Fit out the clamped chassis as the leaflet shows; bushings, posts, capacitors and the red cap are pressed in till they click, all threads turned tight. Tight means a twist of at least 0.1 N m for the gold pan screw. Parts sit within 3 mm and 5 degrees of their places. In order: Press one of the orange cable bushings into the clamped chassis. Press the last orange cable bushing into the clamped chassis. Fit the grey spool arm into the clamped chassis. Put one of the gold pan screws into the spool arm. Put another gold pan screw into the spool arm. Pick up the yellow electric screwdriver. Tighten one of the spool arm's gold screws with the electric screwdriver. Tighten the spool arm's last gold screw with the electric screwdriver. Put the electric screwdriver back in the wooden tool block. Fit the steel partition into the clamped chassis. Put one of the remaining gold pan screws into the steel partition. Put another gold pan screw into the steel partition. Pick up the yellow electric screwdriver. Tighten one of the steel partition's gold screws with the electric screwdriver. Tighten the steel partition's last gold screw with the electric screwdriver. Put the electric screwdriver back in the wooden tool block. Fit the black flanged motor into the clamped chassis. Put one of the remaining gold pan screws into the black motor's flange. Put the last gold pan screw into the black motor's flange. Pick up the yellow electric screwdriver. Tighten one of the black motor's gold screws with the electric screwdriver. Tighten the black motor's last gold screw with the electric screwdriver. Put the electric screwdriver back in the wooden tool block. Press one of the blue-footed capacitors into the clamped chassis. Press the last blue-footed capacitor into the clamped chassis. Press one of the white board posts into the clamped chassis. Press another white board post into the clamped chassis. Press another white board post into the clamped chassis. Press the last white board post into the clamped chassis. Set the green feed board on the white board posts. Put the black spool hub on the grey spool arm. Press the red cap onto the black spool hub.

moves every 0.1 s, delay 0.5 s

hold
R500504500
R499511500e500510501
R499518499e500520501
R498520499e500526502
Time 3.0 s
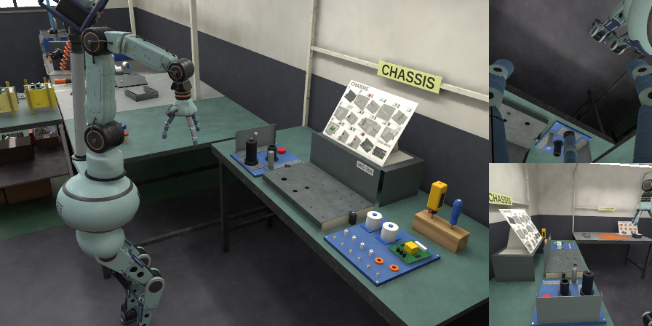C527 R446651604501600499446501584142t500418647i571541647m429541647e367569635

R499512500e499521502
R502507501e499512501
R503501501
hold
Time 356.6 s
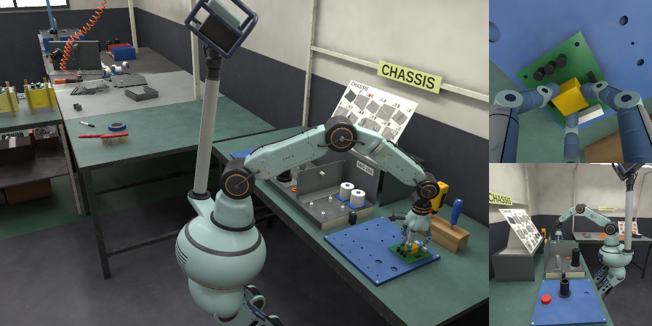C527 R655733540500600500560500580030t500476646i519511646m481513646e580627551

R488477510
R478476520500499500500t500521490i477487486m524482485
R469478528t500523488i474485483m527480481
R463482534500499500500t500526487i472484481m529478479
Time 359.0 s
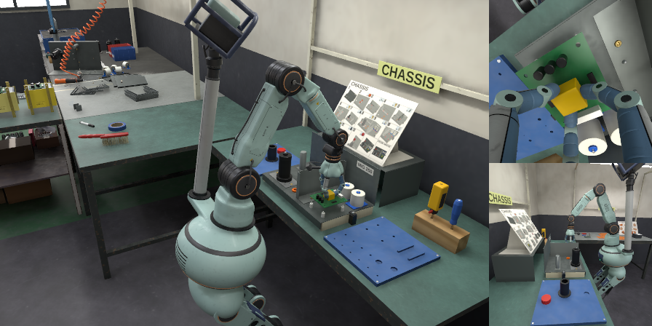C527 R589716602501600500554500584030t500476646i518510645m480512646e536589576

R500504501498500500500
R500505501498500499500
R500504501
R500503500499499500500i474484483m529477478
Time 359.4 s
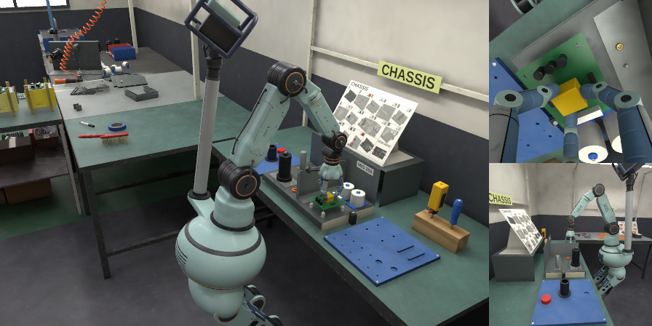C527 R589716602501600500554500584030t500476646i518510645m480512646e537589576

R500502500
R500501500500500500500
hold
R500499500
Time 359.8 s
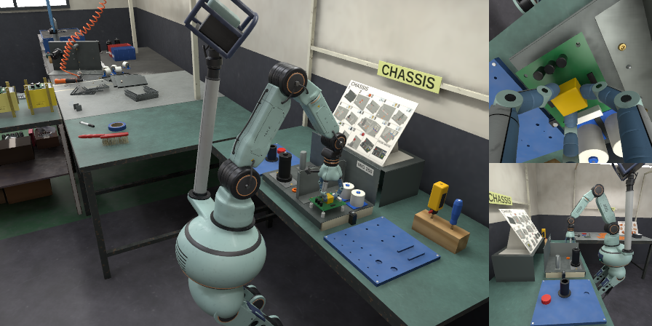C527 R589719602502600498554501584030t500476646i518510645m480512646e538590577

hold
Ri475484484
hold
R500500501500500499500
R500501501
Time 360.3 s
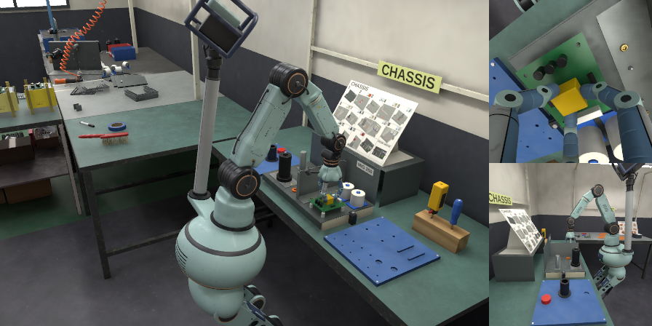C527 R589719602501600497554502584030t500476646i518510645m480512646e538590578

R499502501t499527485m529477478
R499505500
R500507500
R500507500
R500505500t500521490i481488489m524483485
Rt500507497i493496497m508493496
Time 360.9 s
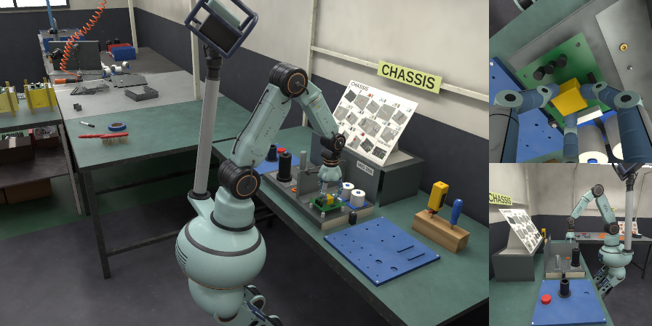C527 R589720603502600497554501584030t500476646i518510645m480512646e538590578

R500502500t500499500i501500500m499500500
Rt500497500i503501500m497501500
Rt500496500i504502500m496502500
Rt500494500i507504501m494503500
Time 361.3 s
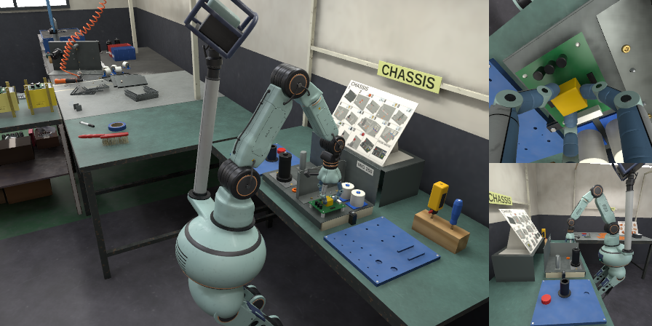C527 R589722603502600497554501584030t500476646i518510645m480512646e540591579

Rt500494500i506504501
Rt500498500m497501500
hold
hold
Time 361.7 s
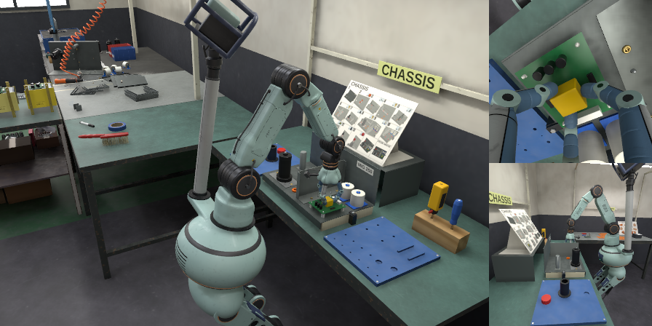C527 R589723603502600497554501584037t500473646i521512645m477514646e540591579

R500494500
R500487500t500493500i506504500m495503500
R499481501t500490500i509505500m492505500
R498476503m493504500
R495469511
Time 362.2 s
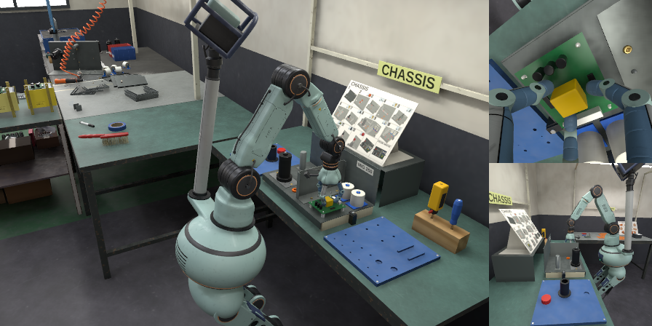C527 R589723603502600497554501584047t500469646i527515646m472516646e540592579

R491465520
R488463528
R485464534
R483469538
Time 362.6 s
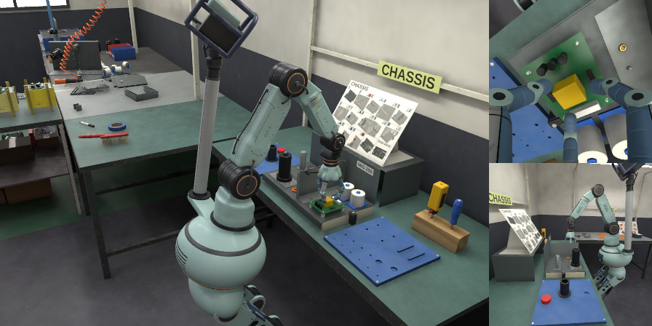C527 R589716603502600497554501584060t500461646i533519646m467519647e535588576

R482474541
R481481544501500501500
R480486545
R480488542
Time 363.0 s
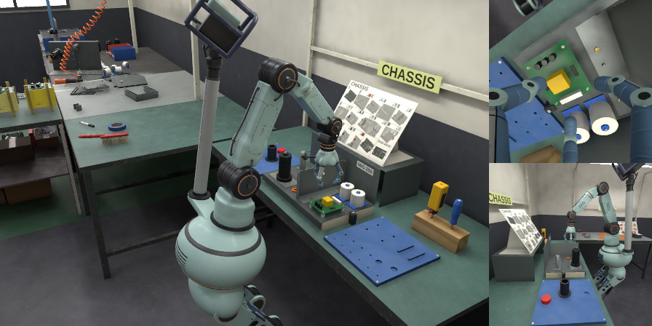C527 R583699615503600497554501584066t500459646i536520646m465520647e526584574

R483489537
R488491526501500501500
R493494515
R497496507
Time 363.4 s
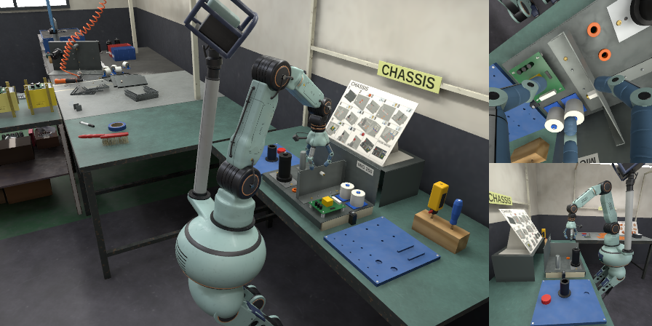C527 R575690633502600497554501584066t500459646i536520646m465520647e524584578

hold
hold
hold
B501502500
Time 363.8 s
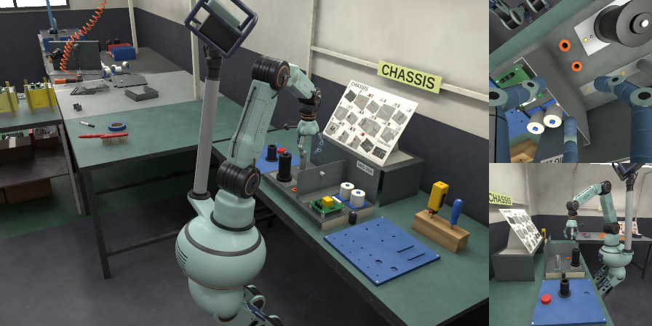C527 R569686645502600498554501584066t500459646i536520646m465520647e524585582

B502506500
B503511500
B505517500
B507522500
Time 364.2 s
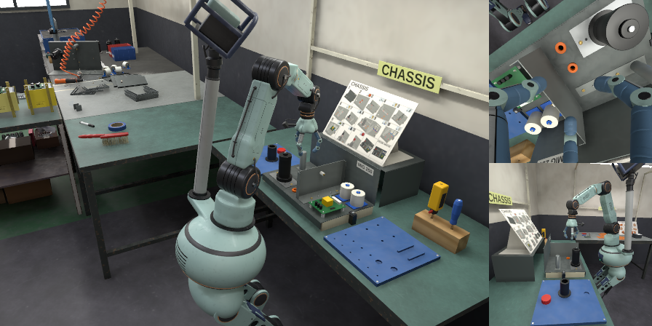C527 R569685646501600498554501584066t500459646i536520646m465520647e524585582

R500501501 B508527500
B509531500
B510534500
B510535500
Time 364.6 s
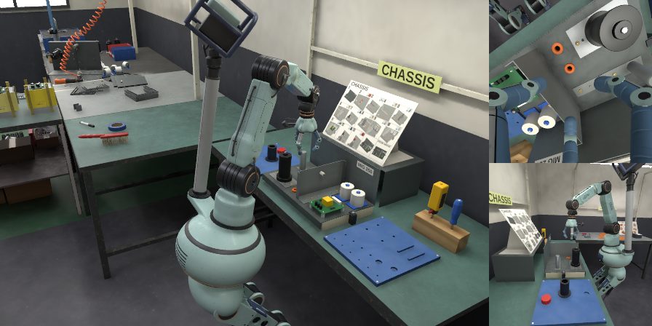C527 R568685652501600498554501584066t500459646i536520646m465520647e523585587

B510535499
B511534499
B510533500
B509531500
